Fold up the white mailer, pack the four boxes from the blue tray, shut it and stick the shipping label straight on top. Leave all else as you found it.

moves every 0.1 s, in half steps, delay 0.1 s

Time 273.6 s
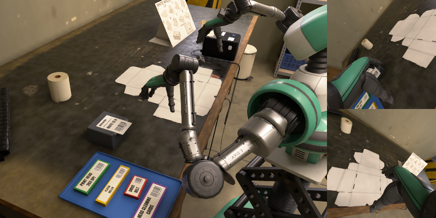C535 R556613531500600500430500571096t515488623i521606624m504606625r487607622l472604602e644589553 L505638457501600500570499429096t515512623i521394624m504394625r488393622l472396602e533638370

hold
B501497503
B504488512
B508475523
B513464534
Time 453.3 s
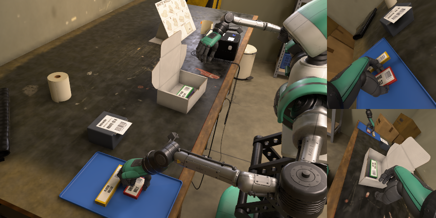C535 R565650572492599493425489434033t515523625i521571625m504571625r487572621l473573609e666615589 L487681400500600500593500462045t515484625i524425625m506424625r490460563l479461556e582617348

L500462500i499513497r500500497l500500498
L500444500
L501436501r500499497l500499498
L500454500
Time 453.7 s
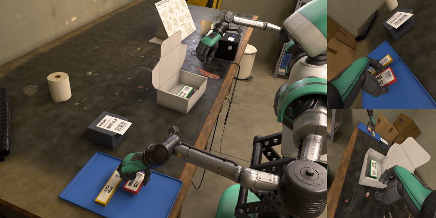C535 R565650572492599493425489434033t515523625i521571625m504571625r487572621l473573609e666615589 L487673400500600500593500462044t515484625i524426625m506425626r490460559l479461554e582615347

hold
Lt501476495r500499499l500499499
L500500500
L503496505
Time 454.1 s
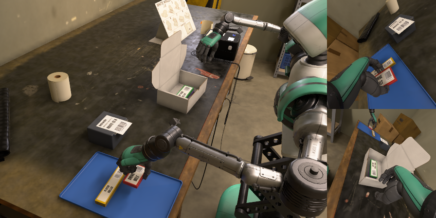C535 R565650572492599493425489434033t515523625i521571625m504571625r487572621l473573609e666615589 L487668400500600500593500462044t515484625i524426625m506425626r490459557l478459552e583614347

L515482540r499499499l500499499
L526468579500502500500
L531460597
L533460599500502500500e467538522
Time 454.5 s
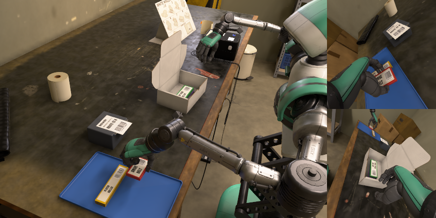C535 R565650571492599493425489434033t515523625i521571625m504571625r487572621l473573609e666615589 L489665405500600500592500462044t515484625i524426625m506425626r490458556l478458551e581616348

L533466599500504500500e461540529
L533472601e451542540
L534480603
L533484604500502500500
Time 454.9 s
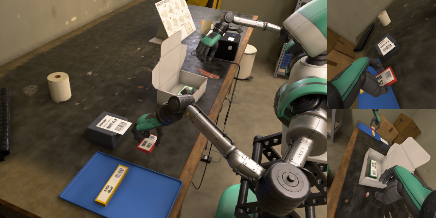C535 R565650572492599493425489434033t515523625i521571625m504571625r487572621l473573609e666615589 L497657429500600500592500460044t515484625i524426625m506425626r490457556l478458551e573625355

L533492604501504499500
L535496606
L535498606500504500500
L535500606
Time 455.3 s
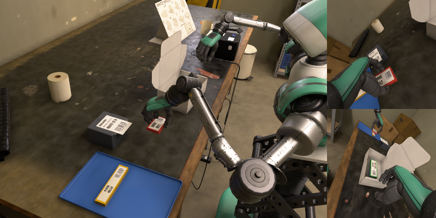C535 R565650572492599493425489434033t515523625i521571625m504571625r487572621l473573609e666615589 L504655452501600500591499458044t515484625i524426625m506425626r490457556l478458551e561634368

L533500604500502500500
L535498606501502501500e463512584
L535498606501504501500
L536500604
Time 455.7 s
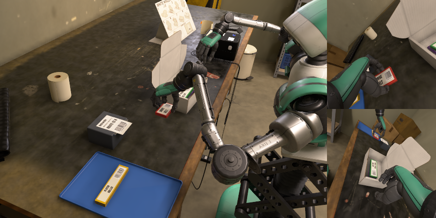C535 R565650572492599493425489434033t515523625i521571625m504571625r487572621l473573609e666615589 L512654475500600500590500456044t515484625i524426625m506425626r490457556l478458551e552639386

L536500604501502499500
L535498606500504500500
L533498604
L533498604501502501500
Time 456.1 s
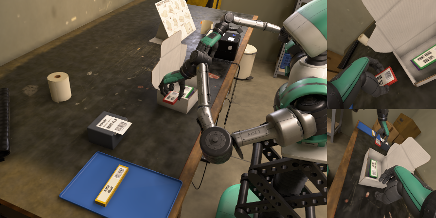C535 R565650572492599493425489434033t515523625i521571625m504571625r487572621l473573609e666615589 L519654497500600500589500454044t515484625i524426625m506425626r490457556l478458551e547640407

L536500604503502500500e501486592
L536500604
L537504600501502501500
L541512592
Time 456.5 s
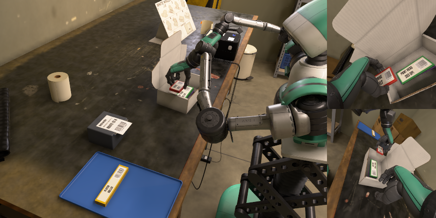C535 R565650572492599493425489434033t515523625i521571625m504571625r487572621l473573609e666615589 L527654520500600500588500453044t515484625i524426625m506425626r490457556l478458551e548637428

L539532580
L534550565
L521572537
L506582511e511530497
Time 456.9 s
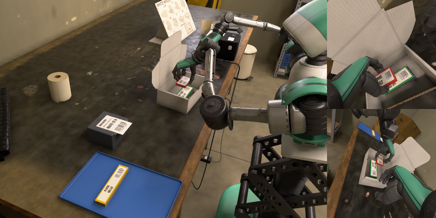C535 R565650572492599493425489434033t515523625i521571625m504571625r487572621l473573609e666615589 L535660538500600500588500452044t515484625i524426625m506425626r490457556l478458551e553637443

L499568499
L500542497
L501520499
hold
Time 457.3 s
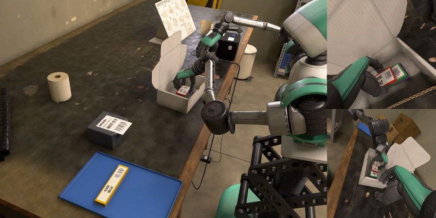C535 R565650572492599493425489434033t515523625i521571625m504571625r487572621l473573609e666615589 L536673539500600500588500452044t515484625i524426625m506425626r490457556l478458551e555643442

hold
hold
L499504499499500499500t501487498i499506499m500506498
Lt500499500i500500501m500501500
Lt500501500i500499500m500499500
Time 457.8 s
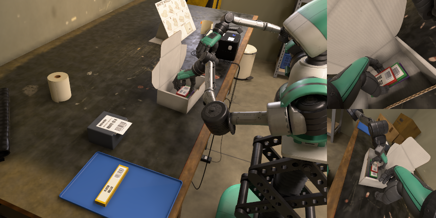C535 R565650572492599493425489434033t515523625i521571625m504571625r487572621l473573609e666615589 L536675539500600500588500452045t515485625i524426625m506425625r490457556l478458551e555643442

Lt500501500i500498500m500498500
Lt500501500i500498499m500498500
Lt500502500i500497500m500497500
Lt500507500i500492500m500492500r500500503l500501503
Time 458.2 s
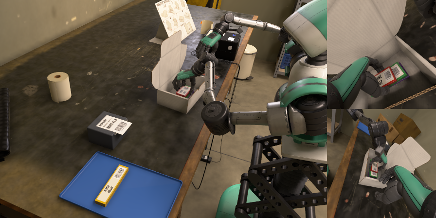C535 R565650572492599493425489434033t515523625i521571625m504571625r487572621l473573609e666615589 L536675539500600500588500452050t515487625i524423625m506423625r490457556l478458551e555643442

Lt500505500m500493500r500501504
Lt500502500r501503504l501502506
Lr500502505l501501503
L501494499r500501505
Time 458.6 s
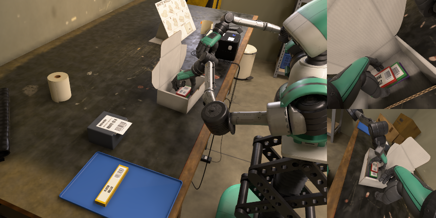C535 R565650572492599493425489434033t515523625i521571625m504571625r487572621l473573609e666615589 L536675539500600500588500452062t515492625i524416625m506416625r490459560l478459554e555643442

L501484499l500500502
L500458500r500500502
L500424500r500500502
L493412483l500500501
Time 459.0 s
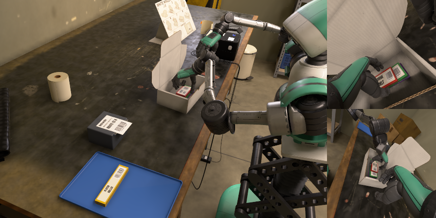C535 R565650572492599493425489434033t515523625i521571625m504571625r487572621l473573609e666615589 L536671539500600500588500452062t515491625i524415625m506415625r490460565l478460558e555641443

L479430452e474474466
L464458426
L456480408
L453492402l501501501
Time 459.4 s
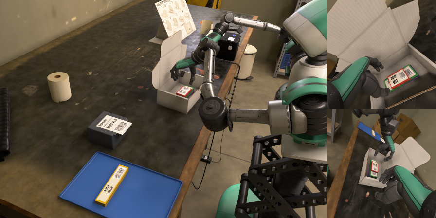C535 R565650572492599493425489434033t515523625i521571625m504571625r487572621l473573609e666615589 L533657533500600500588500452062t515491625i524415625m506415625r490460566l478460559e550636437

L454496401
L456496402
L456498402e496502408
L453500402500498500500e502498408
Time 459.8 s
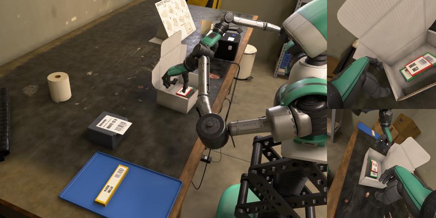C535 R565650572492599493425489434033t515523625i521571625m504571625r487572621l473573609e666615589 L522655509500600500588500452062t515491625i524415625m506415625r490460566l479461559e547639418

L454500401500496500500e507498410
L456500402
L456500402499498499500
L456500402499496499500
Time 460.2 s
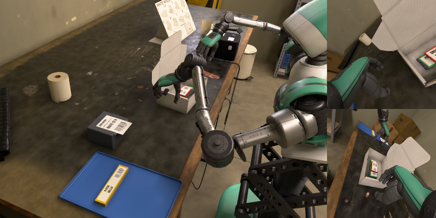C535 R565650572492599493425489434033t515523625i521571625m504571625r487572621l473573609e666615589 L512655488500600501589500454062t515491625i524415625m506415625r490460566l479461559e548639398

L456500402
L456500402499496501500
L456500402
L456500402500498500500e530478436
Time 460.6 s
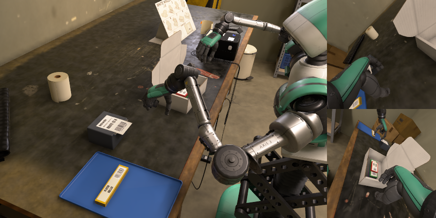C535 R565650572492599493425489434033t515523625i521571625m504571625r487572621l473573609e666615589 L502655467500600500590500456062t515491625i524415625m506415625r490460566l479461559e554638382

L455500404500496500500e530474439
L455500404
L456500402500498500500
L454498401500496500500
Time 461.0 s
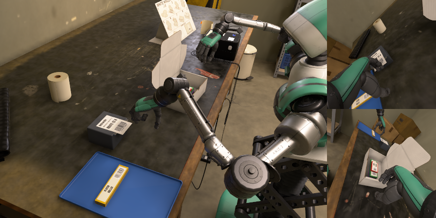C535 R565650572492599493425489434033t515523625i521571625m504571625r487572621l473573609e666615589 L493656446500600500591500458062t515491625i524415625m506415625r490460566l479461559e561633368

L456500402
L456504405500498500500
L458512406500496500500
L459522410
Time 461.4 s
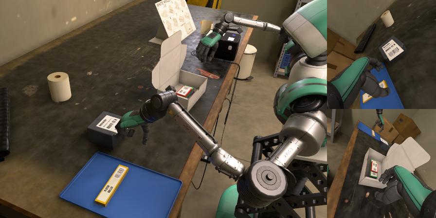C535 R565650572492599493425489434033t515523625i521571625m504571625r487572621l473573609e666615589 L483656425500600500592500460062t515491625i524415625m506415625r490460566l479461559e567629360

L462536416
L463548421499498501500
L466556427499496501500
L477546445
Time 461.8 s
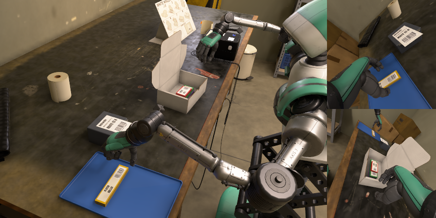C535 R565650572492599493425489434033t515523625i521571625m504571625r487572621l473573609e666615589 L474664407500600500592500461062t515491625i524415625m506415625r490460566l479461559e570628357

L489522474
hold
L501498501
hold
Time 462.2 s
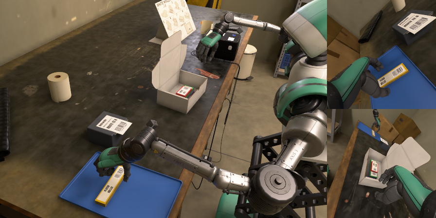C535 R565650572492599493425489434033t515523625i521571625m504571625r487572621l473573609e666615589 L471670400500600500593500463062t515491625i524415625m506415625r490460566l479461559e571629357

L497512500500498500500t500496500i500505500m500505500
L490532505500496500500
L489542506t500496500i500505500m500505500
L492538503500498500500t500501500i500501500m500501500
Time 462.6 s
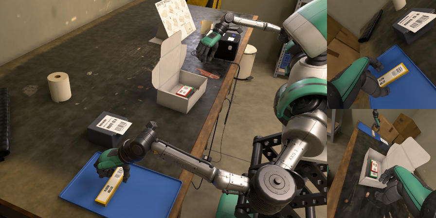C535 R565650572492599493425489434033t515523625i521571625m504571625r487572621l473573609e666615589 L470673400500600500593500464055t515489625i524419625m506419625r490460566l479461559e570630358

L496532502t501495500i500503500m500503500r500500499
L500530500t500499500i500501500m500501500r500499500
L501522499t500497500i500502500m500502500
L500510500i500499500m500499500
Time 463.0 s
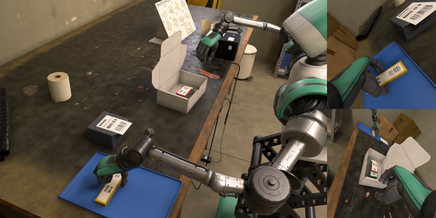C535 R565650572492599493425489434033t515523625i521571625m504571625r487572621l473573609e666615589 L469680401500600500594500465050t515486625i524422625m506422625r490460566l479461559e570633359

hold
Li500499500m500499500
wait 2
Lt500497500i500503500m500503500
Lt500492500i500508500m500509500
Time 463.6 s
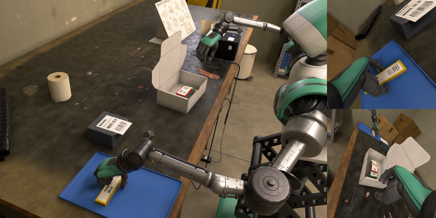C535 R565650572492599493425489434033t515523625i521571625m504571625r487572621l473573609e666615589 L469682401500600500594500465049t515485625i524421625m506421625r490459566l479461560e570633359

Lt500488500i500512500m500512500
Lt500488500i500512500m500512500
Lt500495499i500502500m500502499r500500499
Lt501487496i499504498m500504497r500500497l500499498
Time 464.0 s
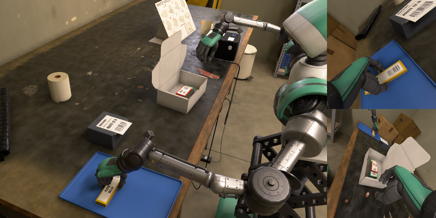C535 R565650572492599493425489434033t515523625i521571625m504571625r487572621l473573609e666615589 L469682401500600500594500465033t515478625i524431626m506430626r490459566l479461560e570633359

Lt502478493i498508497m500508496l501500497
Lt502478493i498510497m500510496r500500497l501500497
Lt502478494i499512497m499512496r500500497l501500498
L500494500r500500497l500500498e500490497
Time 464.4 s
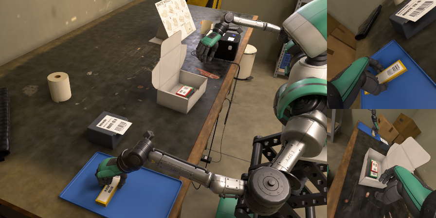C535 R565650572492599493425489434033t515523625i521571625m504571625r487572621l473573609e666615589 L469682401500600500594500465031t515475624i523430625m507430625r490460563l479461557e570633359

L500486500r500500497l500500498
L501474499r500500497l500500498
L501462501
L501444501r500499497l500499498
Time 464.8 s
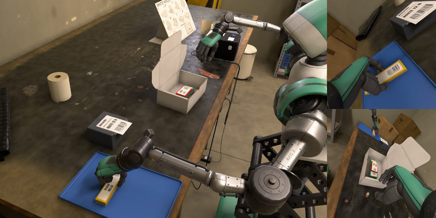C535 R565650572492599493425489434033t515523625i521571625m504571625r487572621l473573609e666615589 L469680401500600500594500465031t515476624i524430625m506430625r490460560l479461555e569632359

L500434500
L501454499
Lr500499499l500499499
L500498500
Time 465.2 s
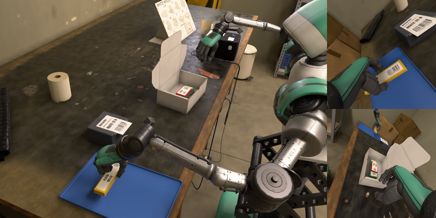C535 R565650572492599493425489434033t515523625i521571625m504571625r487572621l473573609e666615589 L469668401500600500594500465031t515476624i524430625m506430625r490459557l479460552e569629358

hold
L503496505r499499499l500499499
L518484537
L534470570500502500500
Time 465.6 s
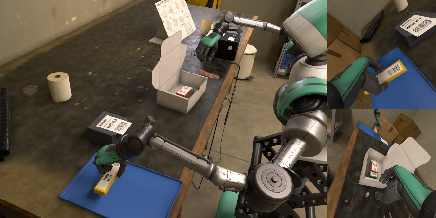C535 R565650572492599493425489434033t515523625i521571625m504571625r487572621l473573609e666615589 L469668401500600500594500465031t515476624i524430625m506430625r490458556l478459551e569629358

L542462588
L544462589500504500500
L544464589
L542470588
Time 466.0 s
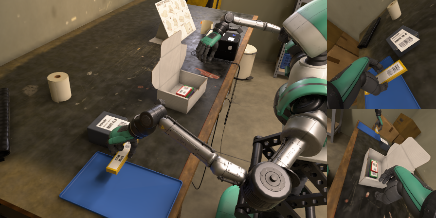C535 R565650572492599493425489434033t515523625i521571625m504571625r487572621l473573609e666615589 L477661418499600500593500463031t515476624i524430625m506430625r490457556l478458551e568629360

L542474591501504499500
L542482594
L544488595500504500500e471510539
L545494594
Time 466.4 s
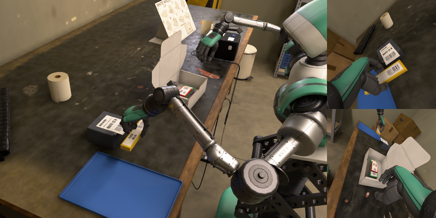C535 R565650572492599493425489434033t515523625i521571625m504571625r487572621l473573609e666615589 L486655437500600500592500461031t515476624i524430625m506430625r490457556l478458551e562632366

L545496594501504499500
L547500595
L544500595500504500500
L544500595
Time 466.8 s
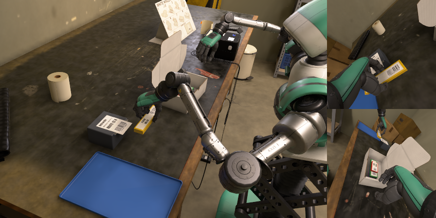C535 R565650572492599493425489434033t515523625i521571625m504571625r487572621l473573609e666615589 L495654455500600500591500459031t515476624i524430625m506430625r490457556l478458551e556635376

L545498594500504500500
L545496594
L545498594500504500500e477502574
L545500594e480498576
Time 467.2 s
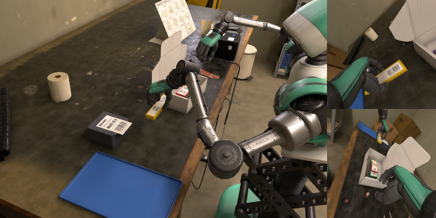C535 R565650572492599493425489434033t515523625i521571625m504571625r487572621l473573609e666615589 L506654478500600500590500457031t515476624i524430625m506430625r490457556l478458551e550639391

L545498594500502500500e483500579
L547498595501504499500e488500583
L544498595
L544498595501504501500
